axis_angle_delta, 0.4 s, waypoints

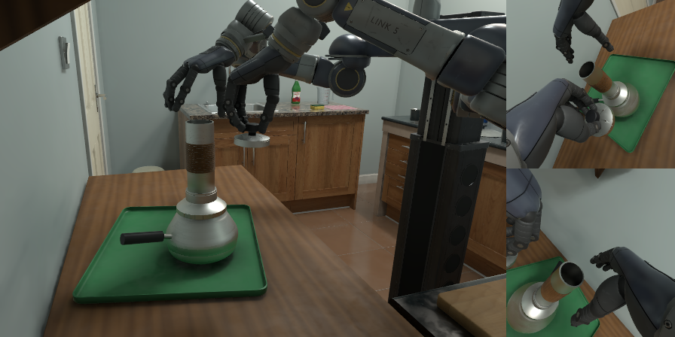R 569 -64 318, 19 3 -98, 95 24 19, 96, tips 15 -10 124, 21 103 125, 4 103 125, -13 103 121, -28 103 103. L 513 83 306, 2 1 -100, -64 76 -1, 17, tips 15 -30 125, 21 -62 125, 4 -62 125, -12 -57 121, -28 -59 109. Base. Camera 792 684 422, -41 -87 -29, -91 42 2

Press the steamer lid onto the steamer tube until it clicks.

right position: -1.9 -9.0 0.0; rotation: 0.30 -0.95 0.00 9.4; thumb: 0.0 0.0 0.0; index: 0.0 0.0 0.0; middle: 0.0 -0.1 0.0; ring: 0.0 0.0 0.0; little: -0.1 0.0 0.1
left position: 4.3 -7.5 5.0; rotation: 0.18 -0.33 0.93 2.9; gripper: 0.2; thumb: 0.1 -2.4 -0.8; index: -0.1 1.2 -0.5; middle: 0.1 1.2 -0.5; ring: 0.0 0.0 0.0; little: 0.0 0.0 0.0
base: 0.0 0.0 0.0
